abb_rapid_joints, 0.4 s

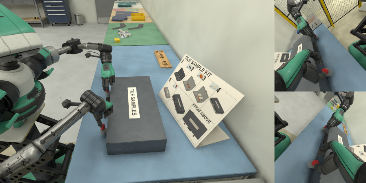R joints 103 62 -83 113 114 -67 -38, 453 -125 91, 2 -1 -100, 7 100 -1, 38, tips 15 21 124, 24 73 126, 6 75 126, -10 40 66, -22 39 59. L joints 94 65 -73 113 113 -72 -39, 451 152 91, 0 1 -100, -8 100 1, 37, tips 15 -21 124, 23 -72 126, 6 -75 125, -10 -40 66, -22 -39 59. Torso joints 177. Base. Camera 575 -659 627, 6 81 -58, 100 -7 0
T_ROB_R: MoveAbsJ [102.9,62.0,-82.8,113.4,114.2,-66.6,-37.6], vmax, fine, tool0;
T_ROB_R: g_MoveTo 37.9;
T_ROB_R: Set_thumb [15.3,21.1,124.5];
T_ROB_R: Set_index [23.6,72.7,125.8];
T_ROB_R: Set_middle [5.9,75.4,125.8];
T_ROB_R: Set_ring [-10.0,39.9,66.0];
T_ROB_R: Set_little [-21.7,39.4,59.2];
T_ROB_L: MoveAbsJ [94.1,65.1,-72.7,113.2,113.3,-71.5,-39.2], vmax, fine, tool0;
T_ROB_L: g_MoveTo 37.4;
T_ROB_L: Set_thumb [14.9,-21.2,124.2];
T_ROB_L: Set_index [23.3,-72.3,125.7];
T_ROB_L: Set_middle [6.0,-74.9,125.4];
T_ROB_L: Set_ring [-9.7,-40.5,66.3];
T_ROB_L: Set_little [-21.8,-39.4,59.4];
Set_torso [176.9];
Set_base [0.0,0.0,0.0];

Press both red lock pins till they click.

T_ROB_R: MoveAbsJ [100.4,56.2,-81.0,107.6,119.5,-73.1,-51.7], vmax, fine, tool0;
T_ROB_R: g_MoveTo 36.6;
T_ROB_R: Set_thumb [15.4,21.2,124.5];
T_ROB_R: Set_index [23.5,72.6,125.8];
T_ROB_R: Set_middle [6.0,72.4,125.7];
T_ROB_R: Set_ring [-10.1,39.9,66.1];
T_ROB_R: Set_little [-21.4,39.4,59.3];
T_ROB_L: MoveAbsJ [92.6,59.2,-71.6,107.8,117.5,-78.0,-52.4], vmax, fine, tool0;
T_ROB_L: g_MoveTo 37.0;
T_ROB_L: Set_thumb [15.3,-21.8,124.2];
T_ROB_L: Set_middle [6.4,-72.9,125.5];
T_ROB_L: Set_ring [-9.7,-40.5,66.4];
T_ROB_L: Set_little [-20.7,-39.4,59.7];
Set_base [-0.2,-0.1,0.0];
